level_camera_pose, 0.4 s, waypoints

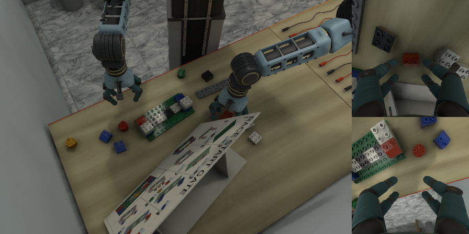R -162 710 466, 0 100 0, -98 0 -18, 50, tips 18 -33 131, 19 33 131, -19 33 131, -19 -33 131. L 169 765 417, -8 99 -11, 84 0 -55, 50, tips 19 33 131, 19 -34 131, -19 -33 131, -19 32 131. Base. Camera 792, 0 88 48, 100 0 0
R459677366500600500402500482050t500500500i500500500m500500500r500500500 L542691354492599489584500445050t500500500i500500500m500500500r500500500 B500500500

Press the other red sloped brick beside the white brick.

R459678366500600500402500482050m500499500 L542693354492599488584500445013t500487500i500518500m500515500r500486500
